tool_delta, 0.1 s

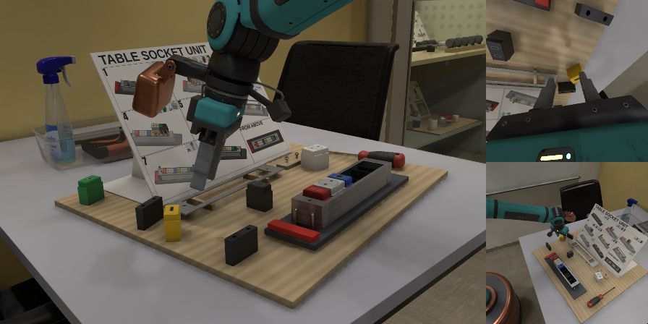R -66 231 660, -30 95 1, -21 -6 -98, 46. Camera 335, -1 30 95, 100 3 0

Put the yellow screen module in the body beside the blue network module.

R475514512494491471500
